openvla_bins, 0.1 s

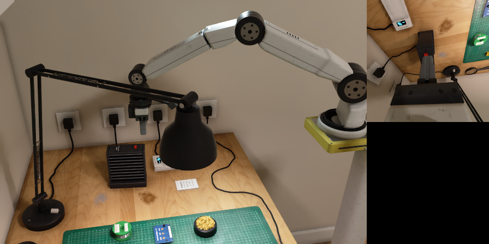R -128 27 1211, 1 87 49, 7 48 -87, 0. Camera 826, -1 -87 -49

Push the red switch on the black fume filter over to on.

128 128 128 128 128 128 0
